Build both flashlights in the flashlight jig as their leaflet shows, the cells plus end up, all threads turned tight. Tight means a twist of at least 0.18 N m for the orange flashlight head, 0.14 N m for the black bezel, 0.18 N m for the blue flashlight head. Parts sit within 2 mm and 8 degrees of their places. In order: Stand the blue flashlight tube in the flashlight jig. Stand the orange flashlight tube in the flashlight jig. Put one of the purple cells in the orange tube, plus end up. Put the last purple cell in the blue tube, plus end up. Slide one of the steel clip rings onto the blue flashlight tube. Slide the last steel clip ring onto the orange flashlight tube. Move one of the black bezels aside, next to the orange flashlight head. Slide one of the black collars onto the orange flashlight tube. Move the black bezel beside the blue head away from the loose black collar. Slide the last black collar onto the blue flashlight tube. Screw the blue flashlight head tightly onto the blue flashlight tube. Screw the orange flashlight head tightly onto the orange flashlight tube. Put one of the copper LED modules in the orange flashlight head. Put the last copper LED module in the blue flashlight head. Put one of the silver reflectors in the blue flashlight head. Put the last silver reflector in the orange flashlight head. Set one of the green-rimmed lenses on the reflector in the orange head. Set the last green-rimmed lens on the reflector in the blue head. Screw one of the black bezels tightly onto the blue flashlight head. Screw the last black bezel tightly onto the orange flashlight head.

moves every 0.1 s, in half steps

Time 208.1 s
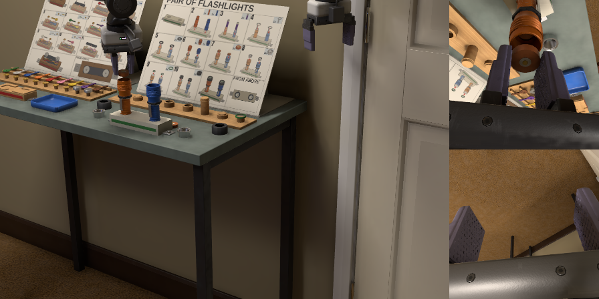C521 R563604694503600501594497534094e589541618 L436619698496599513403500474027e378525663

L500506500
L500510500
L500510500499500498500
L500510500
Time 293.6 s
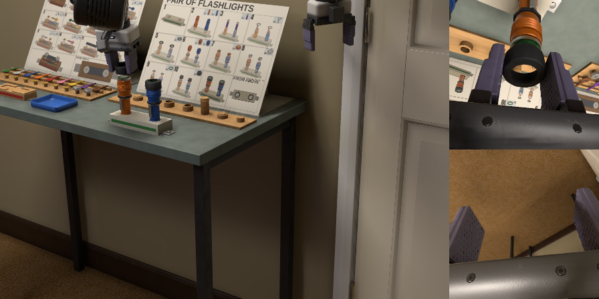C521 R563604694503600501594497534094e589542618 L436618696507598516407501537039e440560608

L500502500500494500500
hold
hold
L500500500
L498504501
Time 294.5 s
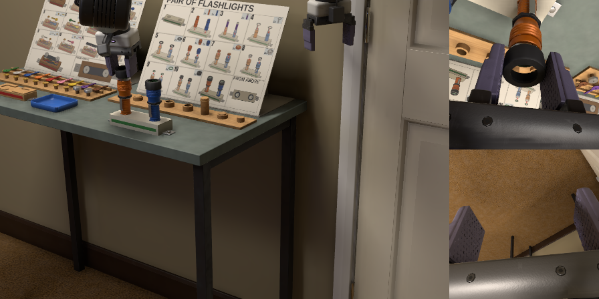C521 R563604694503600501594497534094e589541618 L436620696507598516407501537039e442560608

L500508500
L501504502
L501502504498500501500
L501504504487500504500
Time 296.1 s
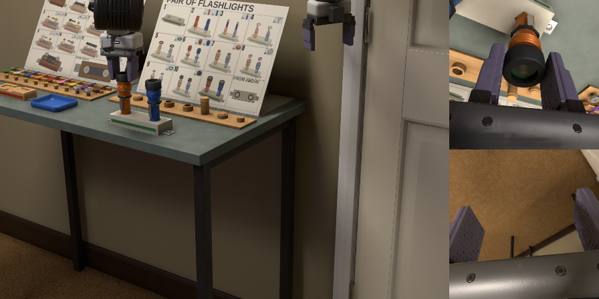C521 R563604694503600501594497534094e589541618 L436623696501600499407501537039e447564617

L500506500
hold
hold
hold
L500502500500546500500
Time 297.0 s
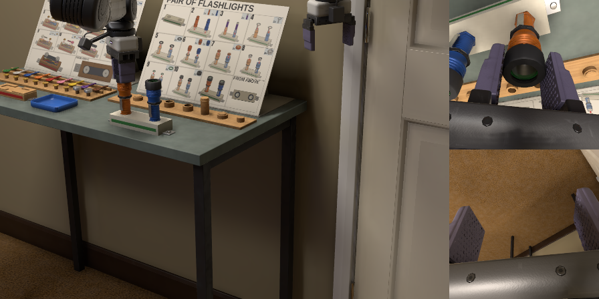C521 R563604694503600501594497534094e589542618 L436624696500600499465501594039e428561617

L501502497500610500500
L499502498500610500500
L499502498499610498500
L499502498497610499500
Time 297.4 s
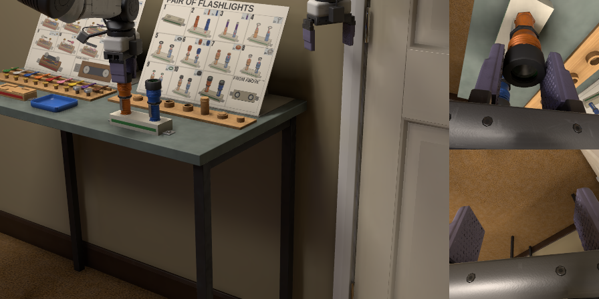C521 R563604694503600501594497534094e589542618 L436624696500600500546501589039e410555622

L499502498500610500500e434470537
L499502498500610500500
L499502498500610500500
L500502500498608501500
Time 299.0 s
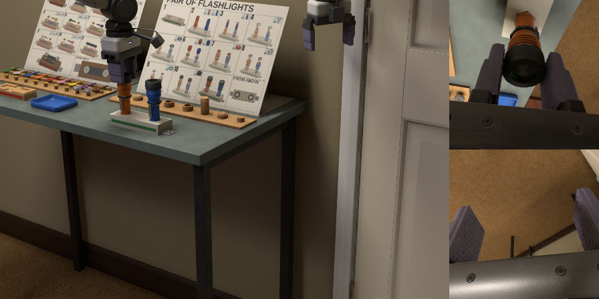C521 R563604694503600501594497534094e589542618 L436624696501600501440501420039e381533654

L501504502500610500500
L502504499500610500500
L502504499500610500500
L502504499500610500500
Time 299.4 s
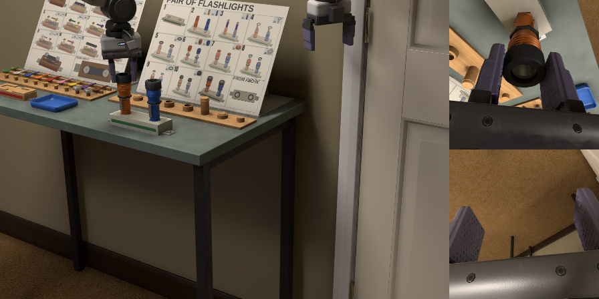C521 R563604694503600501594497534094e589542618 L436624696501600500401501490039e379528663

L502504499500610500500
L502504499500608500500e503474558
L502504499500610500500
L502504499499610503500
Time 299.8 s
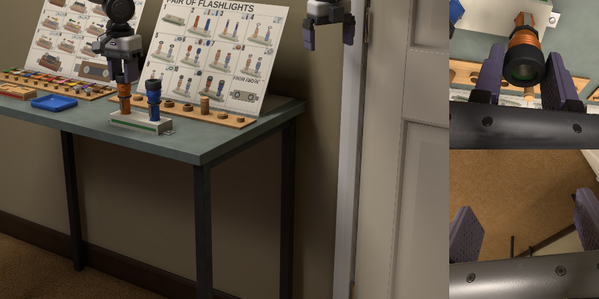C521 R563604694503600501594497534094e589542618 L436624696501600500425501566039e380522674

L502504499499602503500
L502504499500564500500
L502504499500524500500
hold
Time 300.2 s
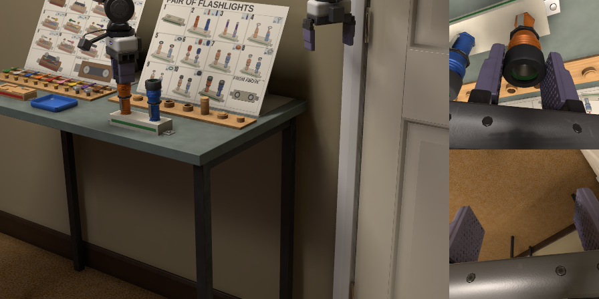C521 R563604694503600501594497534094e589542618 L436624696500600499456501590039e381519682

hold
L500500500500500500500
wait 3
L502500499500500500510
hold
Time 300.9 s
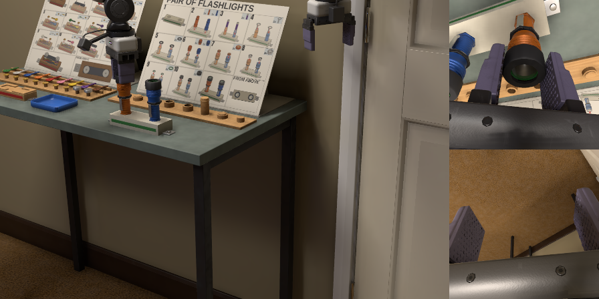C521 R563604694503600501594497534094e589542618 L436624696500600500456500590039e381519682

hold
hold
hold
hold
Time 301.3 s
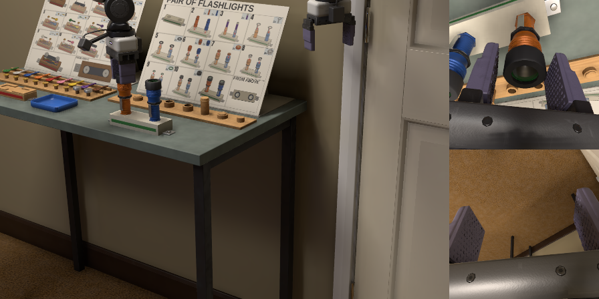C521 R563604694503600501594497534094e589542618 L436624696500600499456501590049e381519682

L500500500500496500500
L501502502500462500500
L501504502500418500500
L500502500500396500500
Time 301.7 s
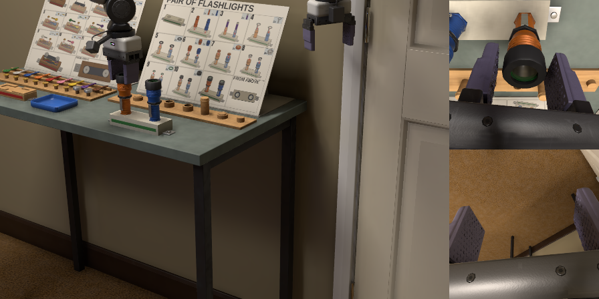C521 R563604694503600501594497534094e589542618 L436624696500600499424501565049e380521678

L500500500500390500500
L498500501500390500500
L498502501500390500500
L498502501500390500500
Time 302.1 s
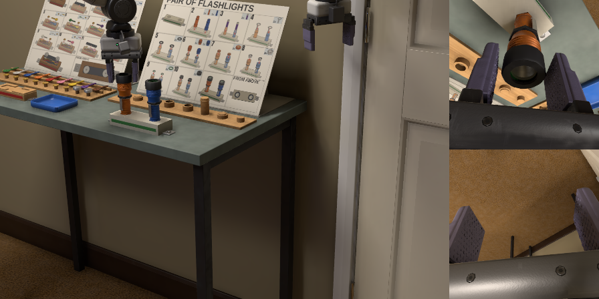C521 R563604694503600501594497534094e589542618 L436624696501600499401501488049e380527666

L500500500500390500500
L499500498501390502500
L499500498501390502500
L500500500502390499500
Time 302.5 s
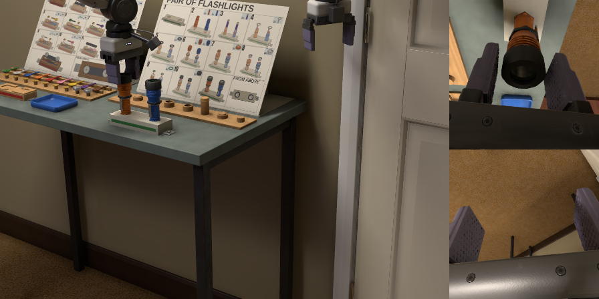C521 R563604694503600501594497534094e589542618 L436624696500600500442500418049e381532656

L500500500502390499500
L499500498500390500500
L502500499500390500500
L500500500500390500500
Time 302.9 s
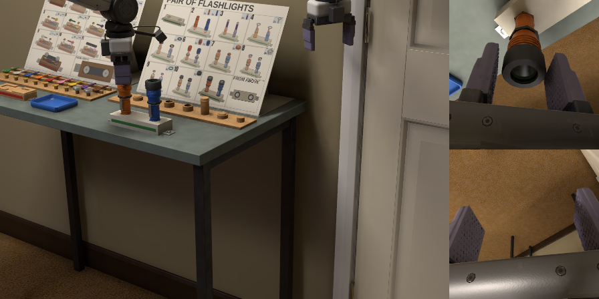C521 R563604694503600501594497534094e589542618 L436624696500600501522501402049e384537647

L500502500500390500500
L502502499500390500500
L502500499500390500500e523522468
L499500498501390502500
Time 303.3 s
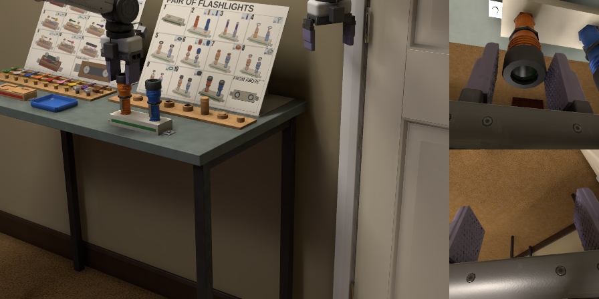C521 R563604694503600501594497534094e589542618 L436624696499600500587501450049e389542639

L500500500500390500500
L502500499500392500500
L502500499500390500500
L502500499500390500500
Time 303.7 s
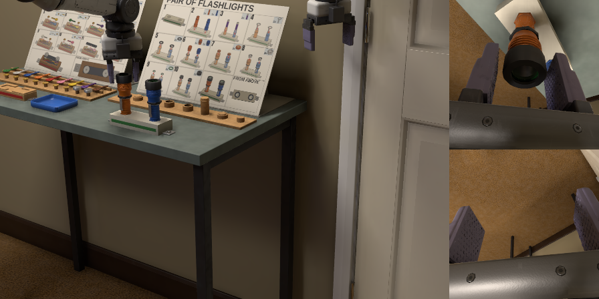C521 R563604694503600501594497534094e589542618 L436624696500600500595500531049e396548631

L502500499500390500500e544526467
L503500501500390500500
L501500502501390502500
L500502500498392501500
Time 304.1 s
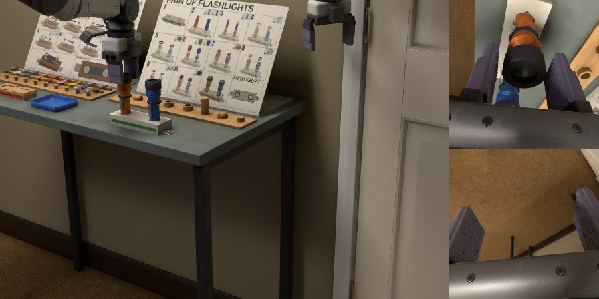C521 R563604694503600501594497534094e589542618 L436624696500600499542501591049e407554624

L500502500500390500500
L501500502501390502500e573526473
L502500499501390502500
L501500502501390502500
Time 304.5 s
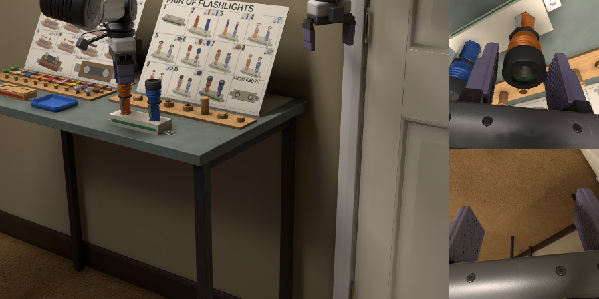C521 R563604694503600501594497534094e589542618 L436624696500600499461501592049e424560618

L500500500500394500500e589520489
L501500502500428500500
hold
L500500500501496502500
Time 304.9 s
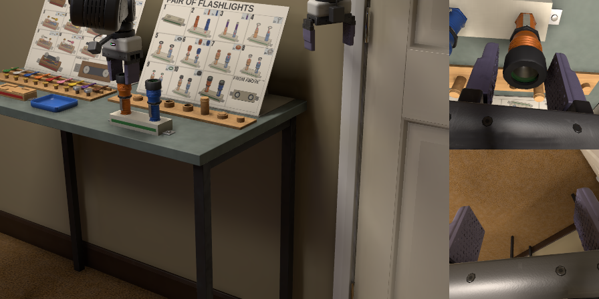C521 R563604694503600501594497534094e589542618 L436624696501600499426501567049e437562616

hold
L500500500500500500460
L499500503500500500460
L498500501500500500460
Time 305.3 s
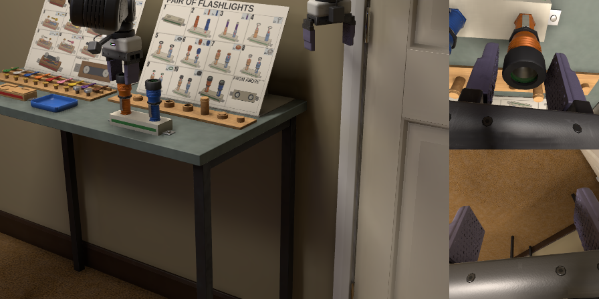C521 R563604694503600501594497534094e589542618 L436625696500600499426501567049e437562616

hold
hold
L500500500500502500460
L500500500500504500500
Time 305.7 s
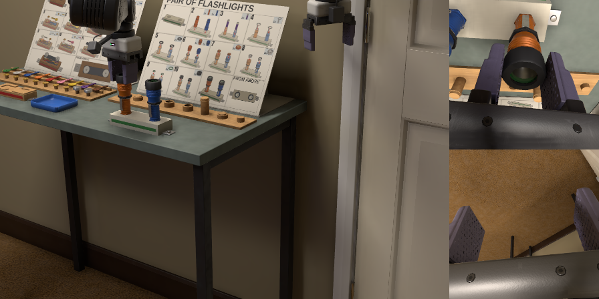C521 R563604694503600501594497534094e589542618 L436625696501600499426501568039e437562616

L500500500500536500500
L501500502500576500500e429486508
L500500500500598500500
L500500500500604500500
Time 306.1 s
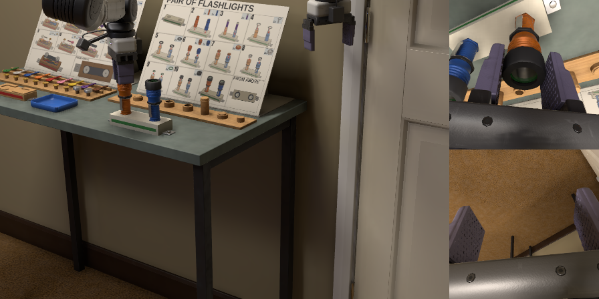C521 R563604694503600501594497534094e589542618 L436625696500600499474501597039e425560618

L500500500499606498500
L500500500499606498500e423472528
L500500500500604500500
L500500500500602500500
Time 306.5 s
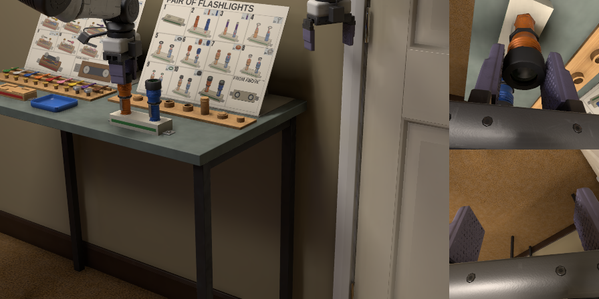C521 R563604694503600501594497534094e589541618 L436625696499600499551501586039e409554623

L500500500500604500500
L500500500499604498500
L500500500500604500500
L500500500500604500500
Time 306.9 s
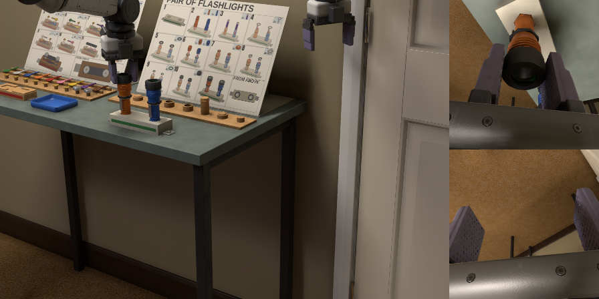C521 R563604694503600501594497534094e589541618 L436625696499600500597501525039e398549630

L500500500500606500500e458472540
L500500500500604500500
L500500500500604500500
L500500500500604500500
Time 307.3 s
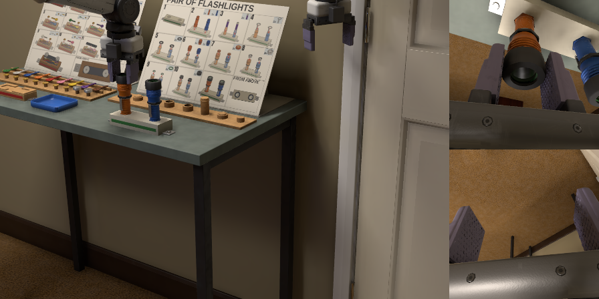C521 R563604694503600501594497534094e589541618 L436625696499600501586501448039e390543638

L500500500498604501500
L500500500500604500500
L500500500500604500500
L500500500500604500500
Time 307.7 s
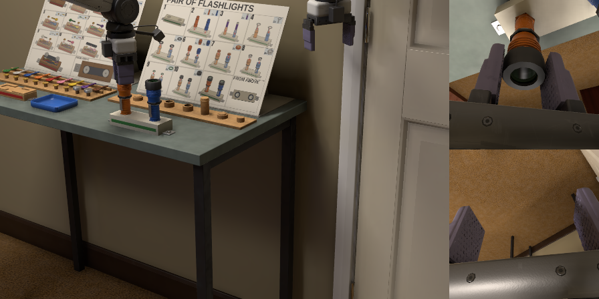C521 R563604694503600501594497534094e589541618 L436625696500600501524501403039e385539646

L500500500500604500500
L498500501500606500500
L500500500500606500500
L500500500500604500500
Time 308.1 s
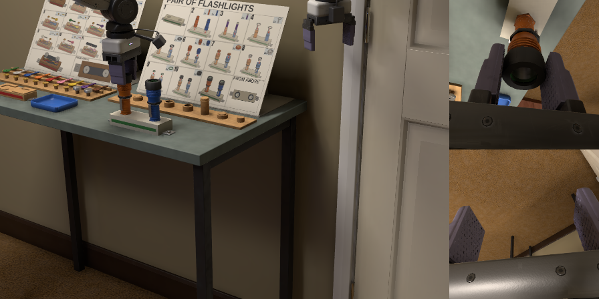C521 R563604694503600501594497534094e589541618 L436625696501600501448501415039e382534653

L500500500500604500500e488476543
L500500500500604500500
L500500500500604500500
L500500500500604500500
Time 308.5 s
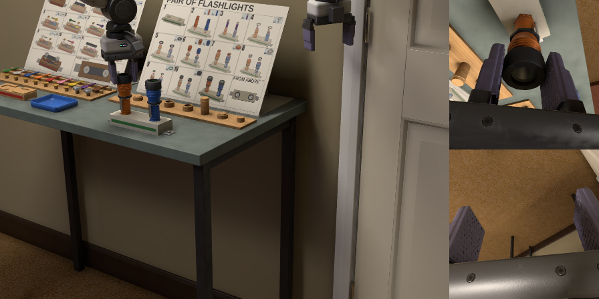C521 R563604694503600501594497534094e589542618 L436625696501600500403501477039e380529662

L500500500500604500500
L500500500500604500500
L500500500500606500500
L500500500500606500500
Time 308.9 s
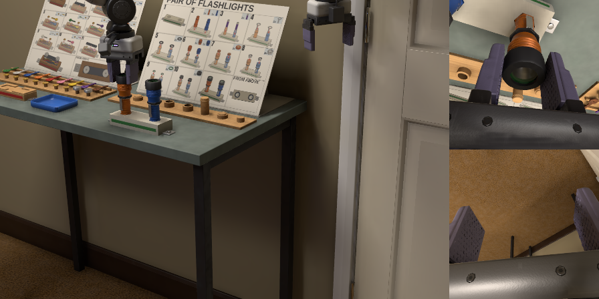C521 R563604694503600501594497534094e589542618 L436625696501600500415501553039e380524672

L500500500500604500500
L500500500500600500500
L500500500500570500500
hold
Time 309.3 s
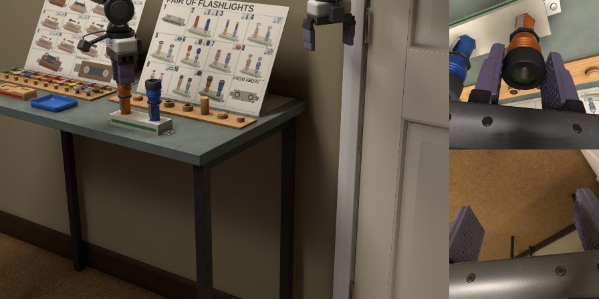C521 R563604694503600501594497534094e589542618 L436625696500600499460501592039e382519682

L500500500500504500500
hold
L500500500500500500510
hold
hold
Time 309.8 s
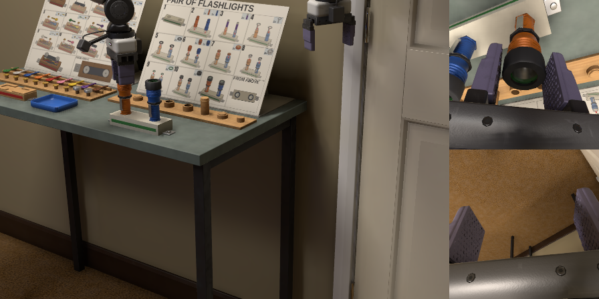C521 R563604694503600501594497534094e589542618 L436625696500600499460501592047e382519683

hold
L500500500500498500500
L500500500500464500500
L500500500500422500500
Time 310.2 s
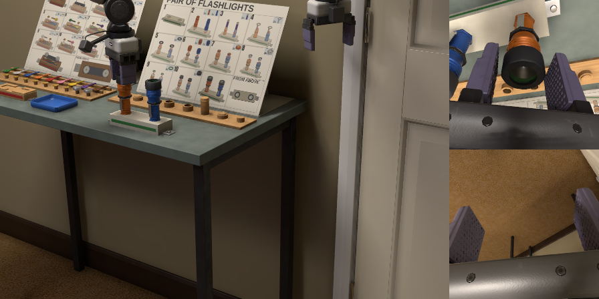C521 R563604694503600501594497534094e589542618 L436625696501600499444501583049e381520681

L499502498500400500500
L500500500500396500500
L501500502500396500500
L500500500500396500500
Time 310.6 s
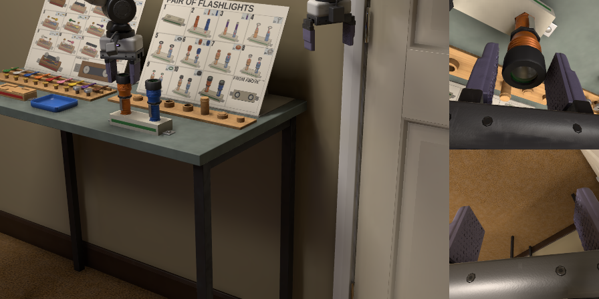C521 R563604694503600501594497534094e589542618 L436625696501600500402501519049e380525670

L500500500500396500500
L500500500500394500500
L500500500500396500500
L499502498501396502500
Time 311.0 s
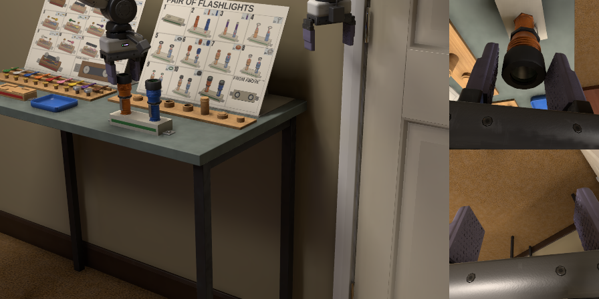C521 R563604694503600501594497534094e589542618 L436625696501600500418501443049e380530660

L500500500501396502500
L502500499500396500500
L500500500500396500500
L500500500500394500500
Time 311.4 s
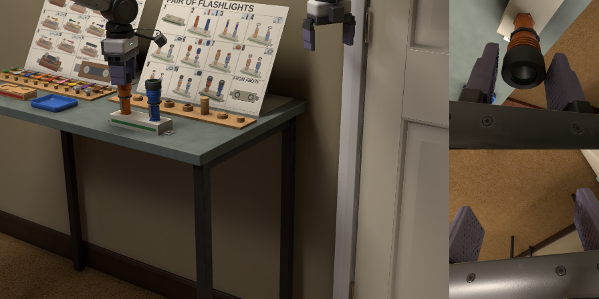C521 R563604694503600501594497534094e589542618 L436625696500600500482500402049e383535651

L501500502500394500500
L500500500500396500500
L500502500501396502500e516520470
L502500499501396502500
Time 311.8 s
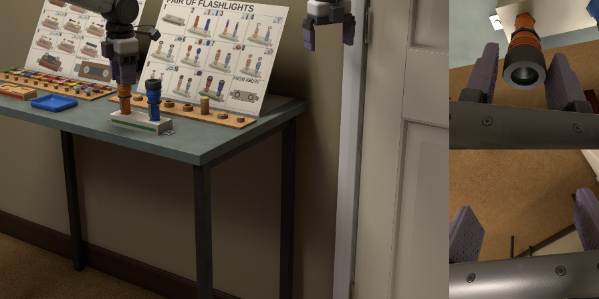C521 R563604694503600501594497534094e589542618 L436625696499600500558501418049e386540644

L502500499500396500500
L500500500500396500500
L500500500500396500500
L500500500501394502500
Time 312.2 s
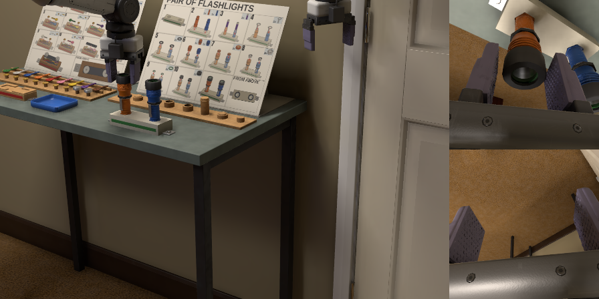C521 R563604694503600501594497534094e589542618 L436625696500600500599500484049e392545637

L500502500501394502500
L500502500500396500500
L500500500500396500500
L500500500501396502500e542522468
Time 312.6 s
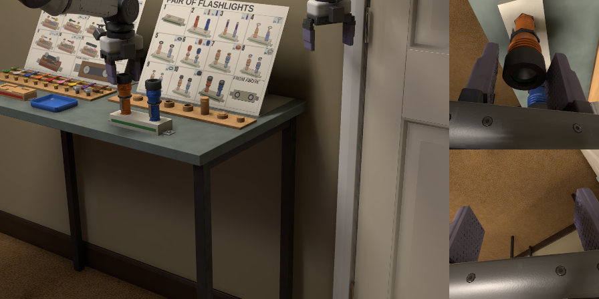C521 R563604694503600501594497534094e589542618 L436625696500600499581501559049e400551629

L502500499501396502500
L500500500500396500500
L502500499500396500500
L500500500501396502500
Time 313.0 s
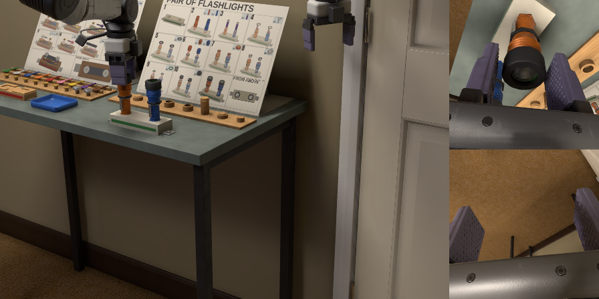C521 R563604694503600501594497534094e589542618 L436625696500600499515501599049e412556622

L500500500501396502500e571524473
L500500500500398500500
L500500500500432500500
L502500499501472502500
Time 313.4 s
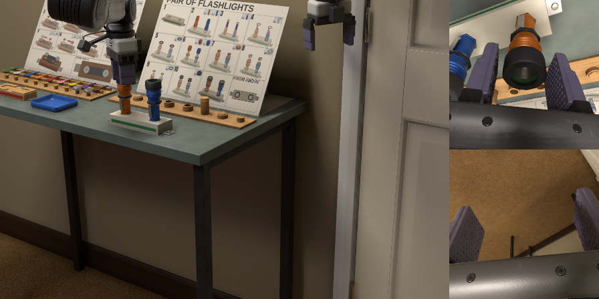C521 R563604694503600501594497534094e589542618 L436625696501600499456501590049e427560617

hold
hold
L500500500500502500460
L498500501500502500460
L498500501500502500460
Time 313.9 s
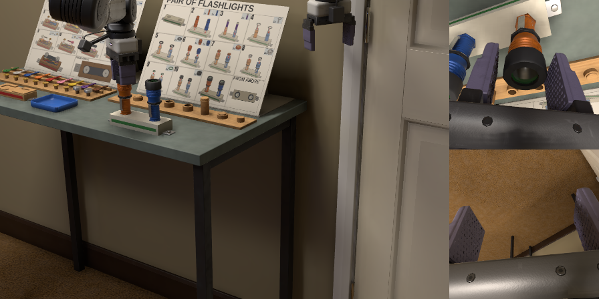C521 R563604694503600501594497534094e589542618 L436625696500600499456501590049e428561617

L501500502
hold
L500500500500500500460
L500500500500502500500
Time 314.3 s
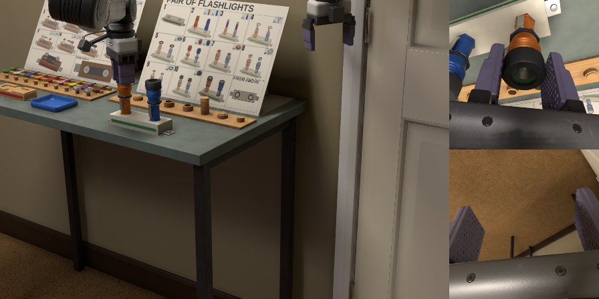C521 R563604694503600501594497534094e589542618 L436625696500600499456501590039e428561617

L500500500500534500500
L501500502500576500500e436482516
L500500500499598498500
L500500500499602498500
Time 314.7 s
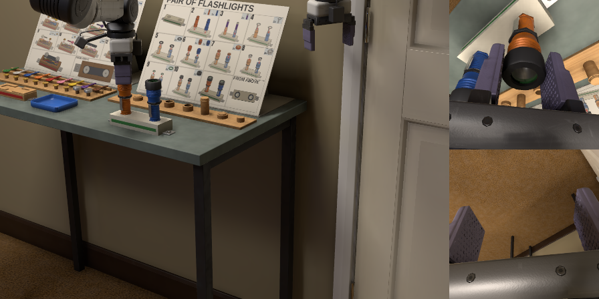C521 R563604694503600501594497534094e589542618 L436625696500600499502501600039e417557620

L500500500500602500500
L500500500500602500500
L500500500499602498500e438472536
L500500500499600498500
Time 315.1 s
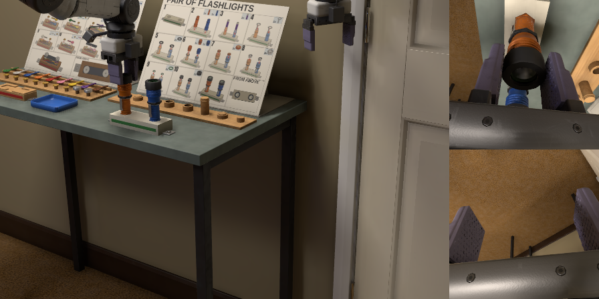C521 R563604694503600501594497534094e589542618 L436625696499600499571501571039e403552627

L500500500500578500500
L500500500500552500500
L500500500500538500500
L500500500500534500500
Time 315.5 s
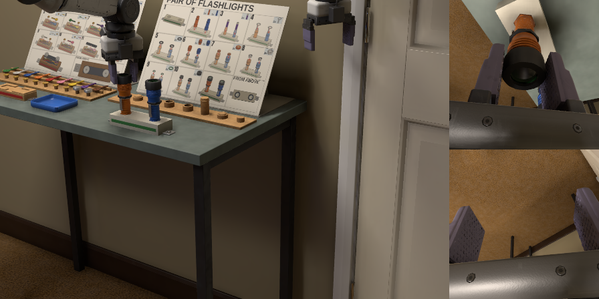C521 R563604694503600501594497534094e589542618 L436625696499600500595501532039e397549631

L500500500500534500500
L500500500500536500500
L500500500500556500500
L500502500500584500500
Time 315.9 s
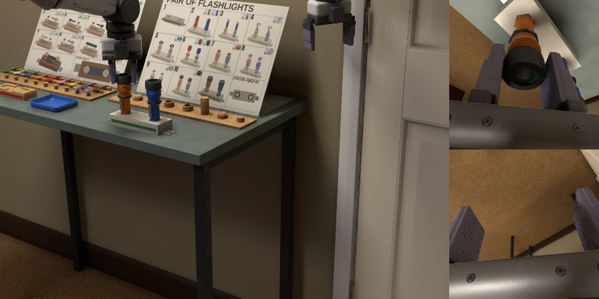C521 R563604694503600501594497534094e589542618 L436625696499600500600501499039e394546634

L498502501500598500500
L498502501500602500500
L500502500500602500500
L500502500500602500500
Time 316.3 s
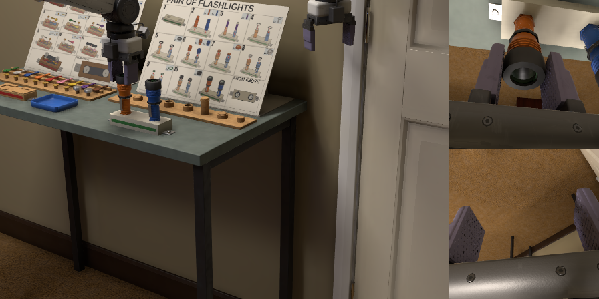C521 R563604694503600501594497534094e589542618 L436625696500600501572501431039e388542641

L498502501500602500500e477476539
L498502501500602500500
L498502501500602500500
L500502500501604502500
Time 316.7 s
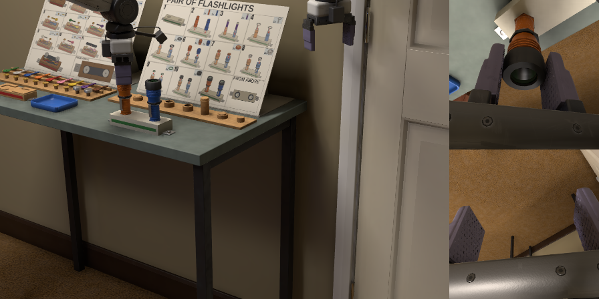C521 R563604694503600501594497534094e589542618 L436625696501600500504500400039e384537649

L500502500501604502500
L500502500500602500500
L498502501500602500500
L498502501500602500500
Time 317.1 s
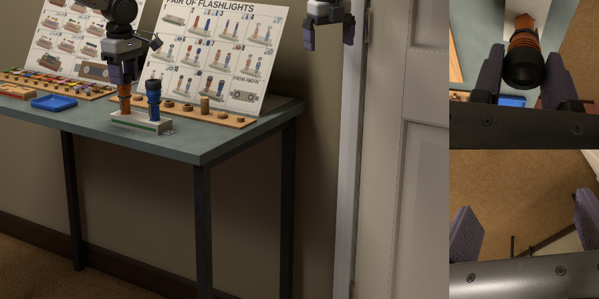C521 R563604694503600501594497534094e589542618 L436625696500600501433501426039e381532657

L500502500500584500500
L500502500500560500500
L500502500500548500500
L500502500500546500500
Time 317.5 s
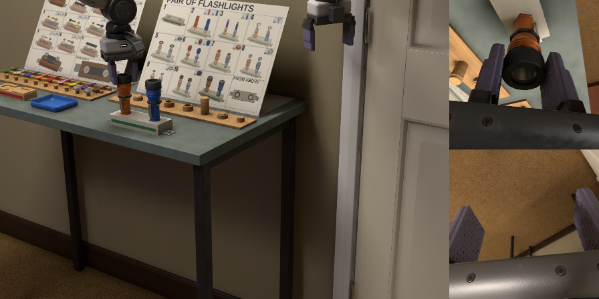C521 R563604694503600501594497534094e589542618 L436625696501600501405501468039e380529662

L500502500498546501500e498486528
L501502502498546501500
L501502502500548500500
L500502500500548500500
